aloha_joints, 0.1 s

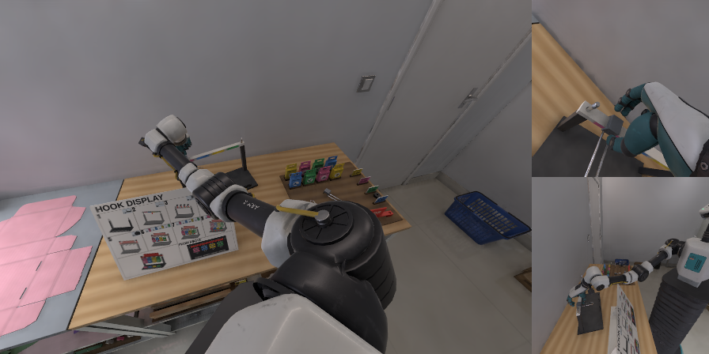R joints 57 9 45 -11 -68 20, 690 -372 222, -2 -6 -100, 90 -43 1, 41, tips 15 19 124, 23 74 125, 6 75 126, -10 41 64, -22 39 57. Torso joints 449. Base. Head -56 46. Camera 39 -71 732, 39 -57 -72, -82 -57 0
[0.995, 0.152, 0.786, -0.186, -1.184, 0.343, 0.43, 0.015, 0.019, 0.124, 0.023, 0.074, 0.125, 0.006, 0.075, 0.126, -0.010, 0.041, 0.064, -0.022, 0.039, 0.057, 0.449, 0.000, 0.000, 0.000, -0.970, 0.802]

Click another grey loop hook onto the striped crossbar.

[0.982, 0.184, 0.892, -0.131, -1.276, 0.290, 0.43, 0.015, 0.019, 0.124, 0.023, 0.075, 0.125, 0.006, 0.076, 0.126, -0.010, 0.041, 0.065, -0.021, 0.039, 0.059, 0.449, 0.000, 0.000, 0.000, -0.968, 0.801]
